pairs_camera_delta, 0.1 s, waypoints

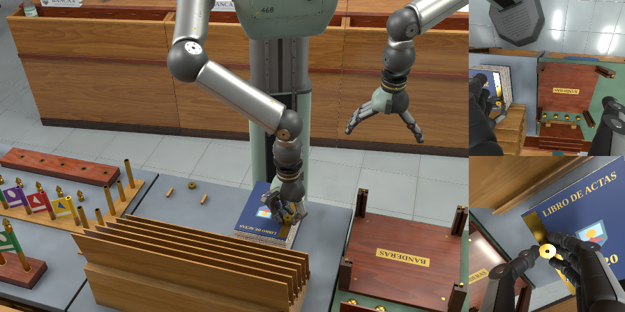R 148 167 1464, 6 79 61, -72 -39 57, 20, tips 0 -18 145, 23 10 145, 0 19 148, -23 9 145. L 398 -58 1421, 2 77 64, 94 20 -28, 126, tips 0 93 134, 23 -90 136, 0 -91 136, -23 -91 136. Base. Camera 1165, -6 -78 -62

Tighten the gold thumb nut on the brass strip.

R: position x=-1 y=-1 z=+0 rotation rx=+3.1 ry=+40.1 rz=+30.7 grip=-15 thumb thumb_x=+0 thumb_y=+5 thumb_z=-2 index index_x=+0 index_y=+3 index_z=+1 middle middle_x=+0 middle_y=-6 middle_z=-2 ring ring_x=+0 ring_y=+3 ring_z=+1 | L: position x=-1 y=+0 z=+0 rotation rx=+0.6 ry=-0.1 rz=-0.7 thumb thumb_x=+0 thumb_y=+0 thumb_z=+0 index index_x=+0 index_y=+0 index_z=+0 middle middle_x=+0 middle_y=+1 middle_z=+1 ring ring_x=+0 ring_y=+0 ring_z=+0 | base forward=+0 left=+0 turn_left=+0.0
